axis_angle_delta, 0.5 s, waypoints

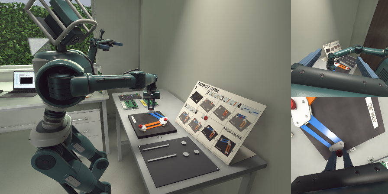R 513 93 56, 1 -1 -100, -96 26 -1, 20. L 305 277 453, 59 -81 -7, -81 -58 -12, 110. Base. Camera 170 -864 523, 28 89 -36, 96 -29 2

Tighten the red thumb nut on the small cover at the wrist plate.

right position: -0.1 0.1 -0.1; rotation: 0.04 0.23 0.97 2.0; gripper: 3.5
left position: 0.0 0.0 0.0
base: 0.0 0.0 0.0
